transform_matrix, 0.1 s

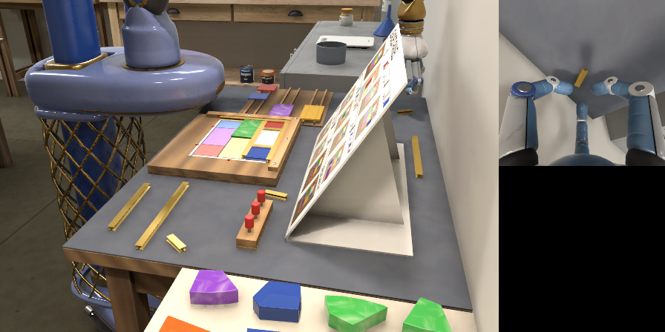R 694 130 56, 4 1 -100, -41 91 -1, 30, tips 0 -23 132, 20 12 132, -20 11 133. Base. Camera 621 -1103 435, -24 86 -45, 97 26 -2
matrix: -0.910 -0.412 0.039 0.694 -0.412 0.911 0.006 0.130 -0.038 -0.011 -0.999 0.056; gripper: 0.030; thumb: 0.000 -0.023 0.132; index: 0.020 0.012 0.132; middle: -0.020 0.011 0.133
base: 0.000 0.000 0.000

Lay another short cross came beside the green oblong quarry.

matrix: -0.882 -0.468 0.049 0.710 -0.468 0.884 0.009 0.140 -0.048 -0.015 -0.999 0.039
